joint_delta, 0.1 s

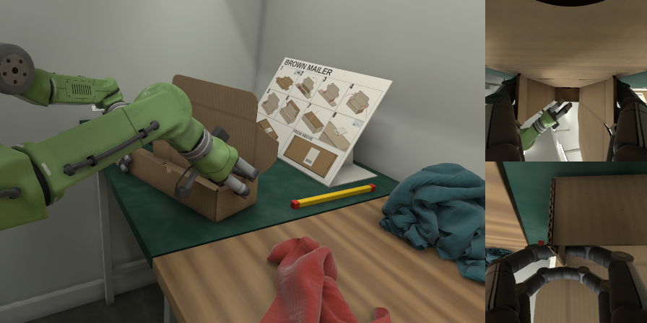R joints -14 -31 30 100 149 62 90, 513 -143 64, 74 -2 -67, 0 100 -3, 6, tips 18 -16 129, 18 6 129, -18 1 130, -18 -9 131. L joints 22 15 14 50 105 -131 -153, 497 143 27, -1 -88 -47, 100 -1 0, 118, tips 18 68 149, 18 -67 149, -18 -68 149, -18 69 148. Torso joints 746. Base. Camera 29 -555 371, 71 60 -38, 67 -74 9

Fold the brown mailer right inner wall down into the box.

R506499500500505497494494t500505499i500489495m500488493r500514493 L500500500500500500500501t500501500i500500500m500500501r500500500 B500500500
